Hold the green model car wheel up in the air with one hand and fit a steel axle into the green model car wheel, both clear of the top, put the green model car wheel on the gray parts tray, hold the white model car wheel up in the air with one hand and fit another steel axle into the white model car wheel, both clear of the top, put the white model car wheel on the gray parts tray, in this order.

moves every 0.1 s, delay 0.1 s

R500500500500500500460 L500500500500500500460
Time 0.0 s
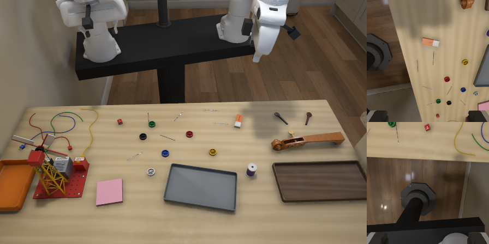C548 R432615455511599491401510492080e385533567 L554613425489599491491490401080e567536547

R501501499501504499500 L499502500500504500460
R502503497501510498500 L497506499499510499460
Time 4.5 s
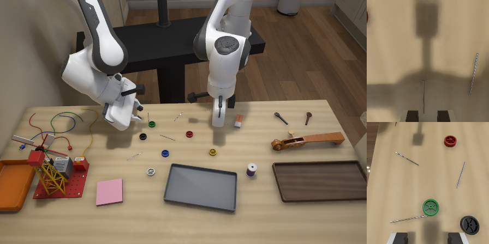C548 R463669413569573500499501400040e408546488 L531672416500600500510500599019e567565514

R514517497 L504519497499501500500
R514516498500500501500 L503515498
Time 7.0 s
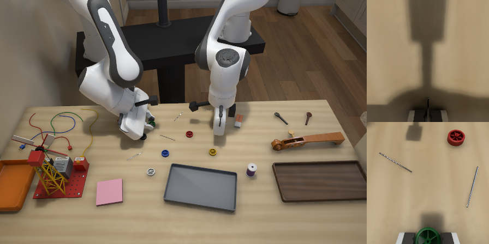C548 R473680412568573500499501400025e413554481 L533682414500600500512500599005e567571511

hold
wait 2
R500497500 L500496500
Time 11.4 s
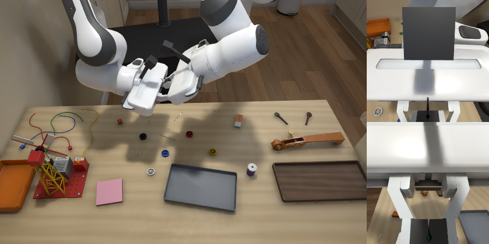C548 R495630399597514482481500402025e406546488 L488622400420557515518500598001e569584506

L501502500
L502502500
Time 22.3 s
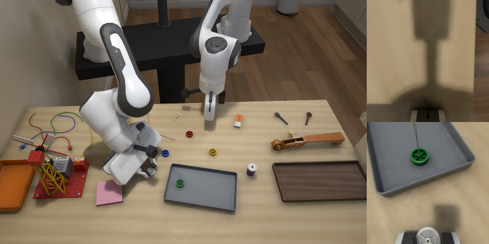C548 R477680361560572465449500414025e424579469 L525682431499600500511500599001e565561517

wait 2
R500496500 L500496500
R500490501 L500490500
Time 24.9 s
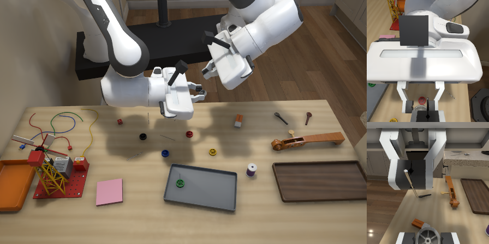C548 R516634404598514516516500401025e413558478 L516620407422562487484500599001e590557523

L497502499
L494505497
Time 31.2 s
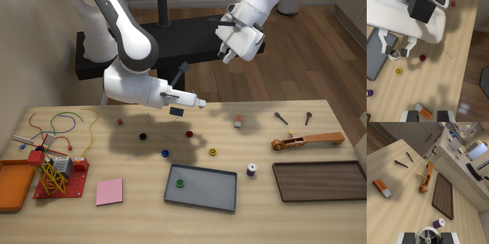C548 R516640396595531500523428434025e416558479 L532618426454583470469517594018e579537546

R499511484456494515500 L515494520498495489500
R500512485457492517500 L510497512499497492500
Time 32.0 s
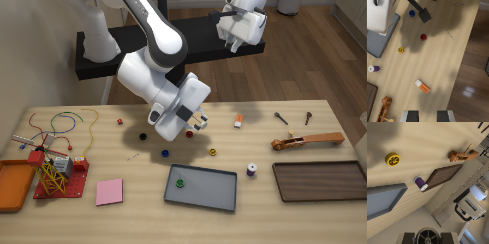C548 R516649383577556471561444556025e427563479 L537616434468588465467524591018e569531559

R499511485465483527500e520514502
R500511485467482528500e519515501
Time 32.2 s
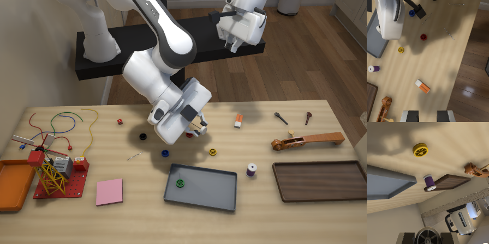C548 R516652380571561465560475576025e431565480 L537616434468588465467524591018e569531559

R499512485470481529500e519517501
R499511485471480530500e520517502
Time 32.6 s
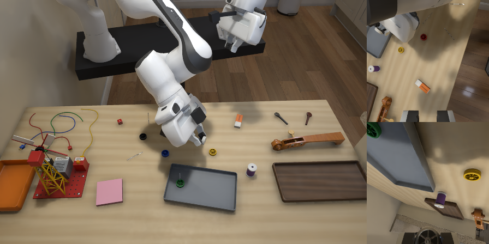C548 R515656373555569453531536588025e439572481 L537616433468588465467524591018e569531559

R500511485476477534500
R499510485478477534500
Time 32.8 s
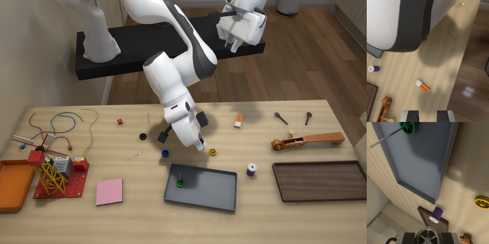C548 R515658369546572448503557582025e444576482 L537616433468588465467524591018e569531559

R499511485480477535500
R500511486482476537500
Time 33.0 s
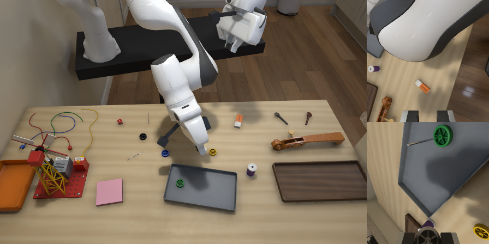C548 R515660366537574443473567570025e449580484 L537616433468588465467524591018e569531559

R499511486485476538500
R498511486487476538500e514529504
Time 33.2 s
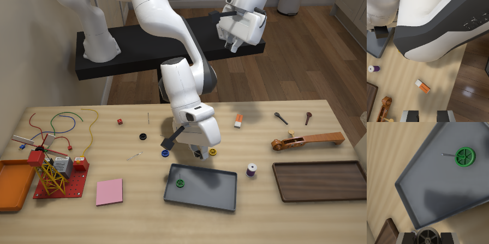C548 R515663363526575439443563553025e453586486 L537616433468588465467524591018e569531559

R498511485490475538500e509530501
R499512486492476538500
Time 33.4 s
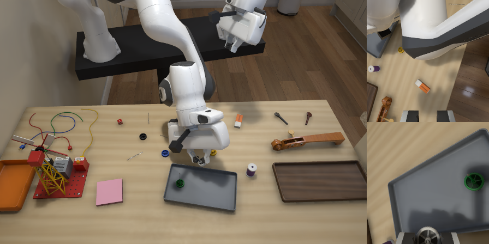C548 R515665360516575436418546534025e456592487 L537616433468588465467524591018e569531559

R498513487494479534500
R499516490496483528500
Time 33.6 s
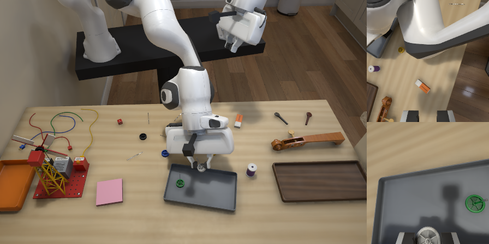C548 R515667356506575434404522516025e457599486 L537616433468588465467524591018e569531559

R498520493498490518500
R499523497500495508500
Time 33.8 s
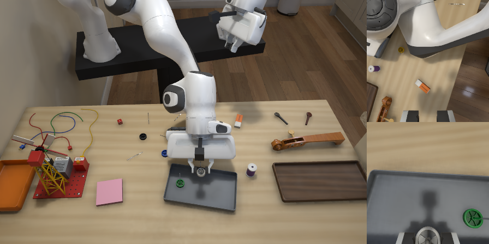C548 R515671354500573432400504504025e456604484 L537616433468588465467524591018e569531559

R499520499500498502500
R499514500
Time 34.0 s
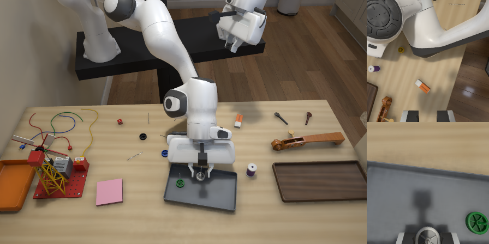C548 R514676354499573432400500501025e455609483 L537616433468588465467524591018e569531559

R500507500
R500503500
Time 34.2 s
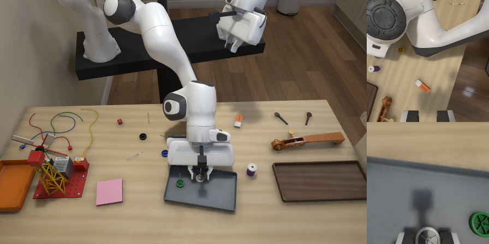C548 R514678354499573432400500501025e454612482 L537616433468588465467524591018e569531559

R500501500
hold
hold
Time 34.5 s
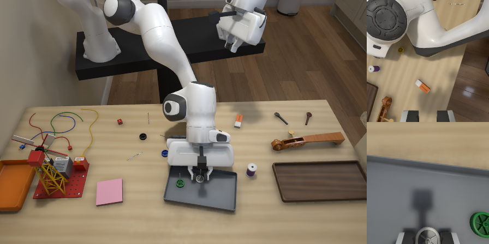C548 R514679354499573432400500501025e454613482 L537616433468588465467524591018e569531559

hold
R500501500500500500515
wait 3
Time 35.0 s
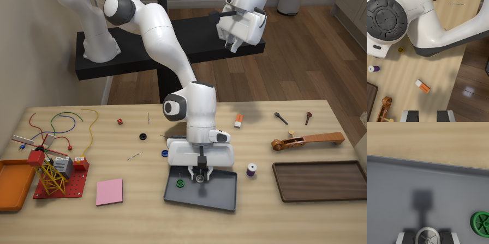C548 R514679354499573432400500501025e454613482 L537616433468588465467524591018e569531559

hold
hold
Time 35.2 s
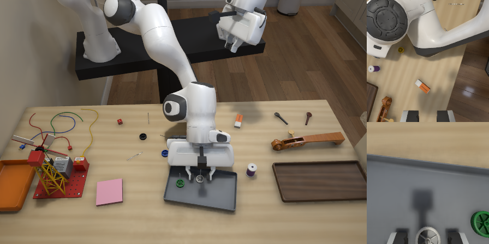C548 R514679354499573432400500501040e454613482 L537616433468588465467524591018e569531559

hold
hold
R500497502
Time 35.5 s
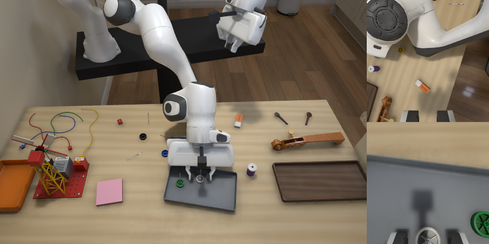C548 R514679354499573432400500501040e454613482 L537616433468588465467524591018e569531559

R500494505
R501487509
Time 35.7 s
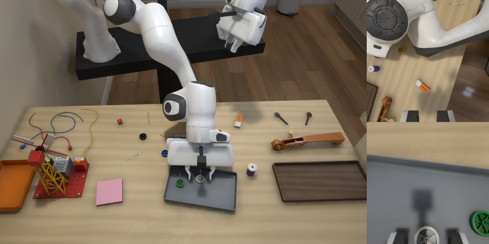C548 R514678355499573432400500501040e454612482 L537616433468588465467524591018e569531559

R501482512
R501472513
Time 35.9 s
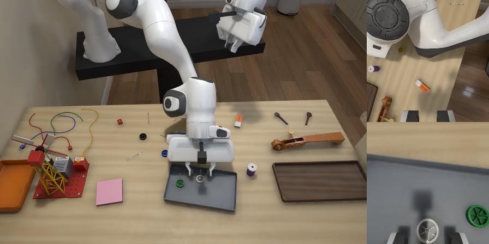C548 R514675357499573432400500501040e456608484 L537616433468588465467524591018e569531559

R501464512
R500459509e506468515
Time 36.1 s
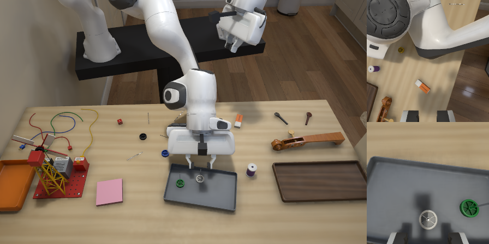C548 R515671359500573431400500501040e459601488 L537616433468588465467524591018e569531559

R500460507e504472514
R500469505
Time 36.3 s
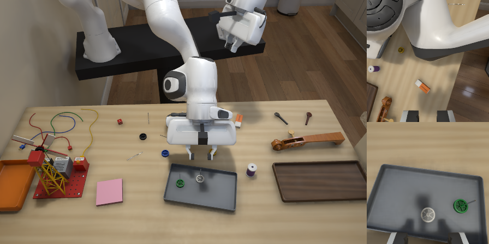C548 R514660362500573431400500501040e460593491 L537616433468588465467524591018e569531559

R500480502
R500492501
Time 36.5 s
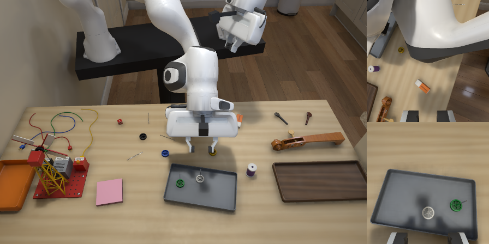C548 R514653363499573432400500501040e460588493 L537616434468588465467524591018e569531559

R500498500
hold
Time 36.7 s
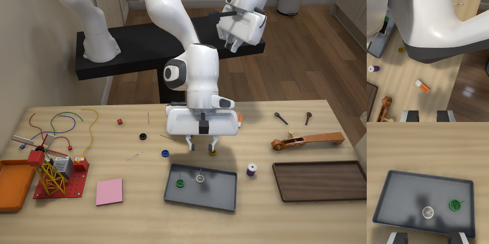C548 R515652363499573432400500501040e460587494 L537616434468588465467524591018e569531559

hold
hold
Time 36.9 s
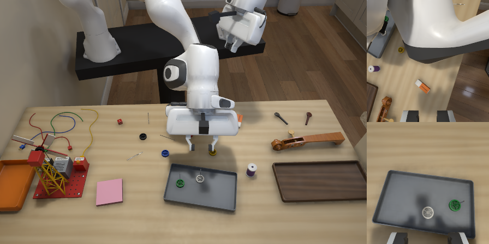C548 R514652363499573432400500501040e460587494 L537616433468588465467524591018e569531559

hold
hold
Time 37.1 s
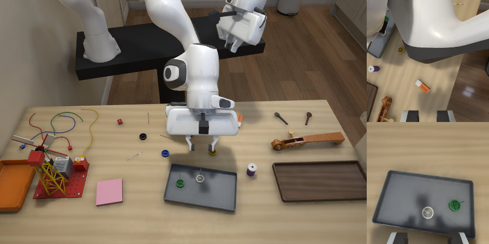C548 R514652363499573432400500501040e460587494 L537616433468588465467524591018e569531559

hold
hold
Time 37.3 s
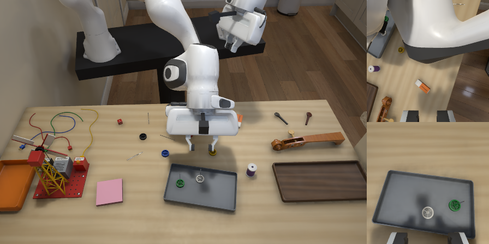C548 R514652363499573432400500501040e460587494 L537616433468588465467524591018e569531559

hold
hold
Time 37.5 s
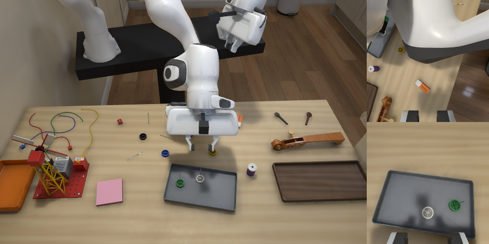C548 R514652363499573432400500501040e460587494 L537616433468588465467524591018e569531559

done
